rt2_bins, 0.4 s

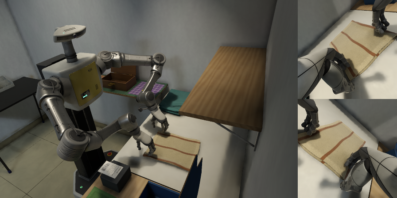R 524 -62 49, -17 -2 -99, 97 15 -17, 50, tips 13 18 134, 25 84 135, 7 84 135, -12 84 131. L 515 141 48, -17 3 -99, -98 13 17, 50, tips 13 -18 134, 25 -84 135, 6 -84 135, -11 -85 131. Base. Camera 1002 -753 904, -44 74 -52, 88 46 -10

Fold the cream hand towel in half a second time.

0 127 128 113 127 128 127 133 128 128 128 128 128 128 128 128 128 128 128 128 128 127 113 128 128 128 132 128 128 128 128 128 128 128 128 128 128 128 128 128 128 128
